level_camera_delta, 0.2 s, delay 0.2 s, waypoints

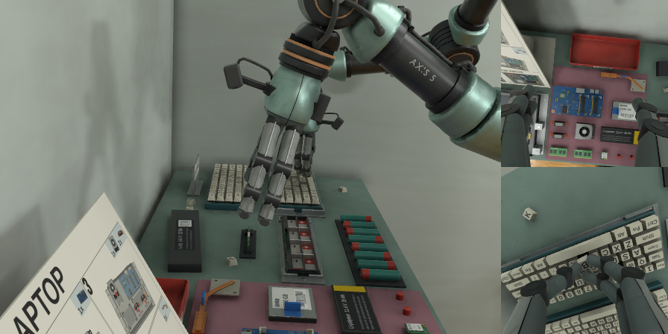R 148 384 1457, 1 100 0, -33 0 -94, 3, tips 0 -12 146, 12 11 147, -12 5 145. L 15 217 717, -31 95 -1, -3 0 100, 126, tips 0 75 145, 12 -74 147, -12 -74 147. Base. Camera 1255, 1 26 97, 100 -5 0

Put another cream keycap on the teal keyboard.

R495500505501495500497t500505498i500493497m500500500 L501500500500500499500 B499500500
